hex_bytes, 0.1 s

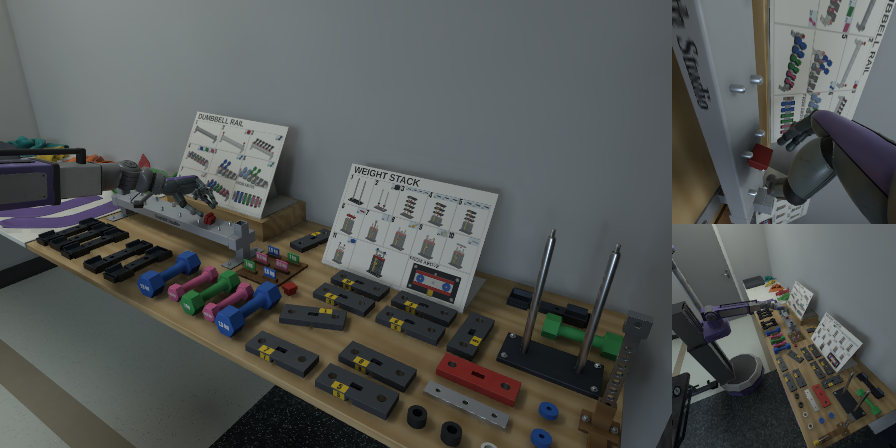R -373 502 1206, 77 59 -26, 40 -13 91, 44, tips 15 18 122, 24 77 123, 6 78 122, -9 31 79, -18 32 70. Base. Camera 630, 1 41 91, 100 -2 0

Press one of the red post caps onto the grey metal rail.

8457F4831800800800867800800800800800800800800800800800800800800800800800800
